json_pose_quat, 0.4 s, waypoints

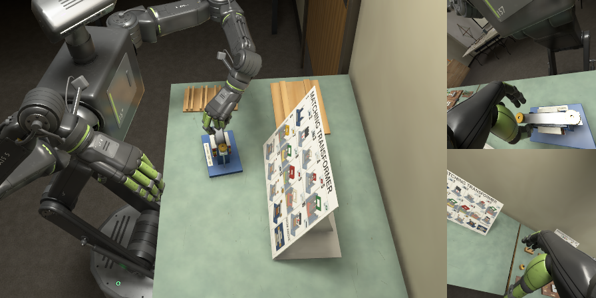R 286 -399 500, 0 0 -100, 100 0 0, 96, tips 15 -12 123, 21 106 124, 4 106 125, -13 107 122, -28 104 102. L 346 66 169, 0 -1 -100, 68 74 0, 42, tips 15 -18 124, 23 -75 125, 6 -75 125, -10 -40 65, -22 -39 60. Base. Camera 610 -888 1234, -17 62 -77, 98 19 -6
{"right": {"position": [0.286, -0.399, 0.500], "rotation": [0.001, -0.707, -0.707, 0.000], "gripper": 0.096, "thumb": [0.015, -0.012, 0.123], "index": [0.021, 0.106, 0.124], "middle": [0.004, 0.106, 0.125], "ring": [-0.013, 0.107, 0.122], "little": [-0.028, 0.104, 0.102]}, "left": {"position": [0.346, 0.066, 0.169], "rotation": [0.001, 0.363, 0.932, -0.002], "gripper": 0.042, "thumb": [0.015, -0.018, 0.124], "index": [0.023, -0.075, 0.125], "middle": [0.006, -0.075, 0.125], "ring": [-0.010, -0.040, 0.065], "little": [-0.022, -0.039, 0.060]}, "base": [0.000, 0.000, 0.000]}

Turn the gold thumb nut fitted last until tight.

{"right": {"position": [0.286, -0.400, 0.499]}, "left": {"position": [0.327, 0.118, 0.162], "rotation": [0.002, 0.168, 0.986, -0.001], "gripper": 0.041, "ring": [-0.010, -0.040, 0.066], "little": [-0.021, -0.039, 0.059]}}
